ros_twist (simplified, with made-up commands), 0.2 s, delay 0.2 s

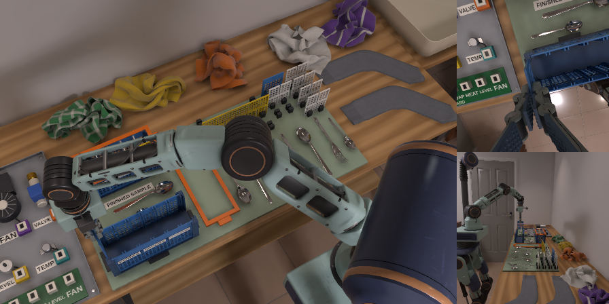R 403 508 1050, 1 0 -100, -1 -100 0, 2. Base. Camera -107 456 2134, 44 -27 -86, -49 -87 2

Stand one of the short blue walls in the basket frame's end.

twist: {linear: {x: 0.000, y: 0.000, z: -0.006}, angular: {x: 0.00, y: 0.00, z: 0.00}}
gripper: {position: 0.000}
cmd_vel: {linear: {x: 0.000, y: 0.000}, angular: {z: 0.00}}
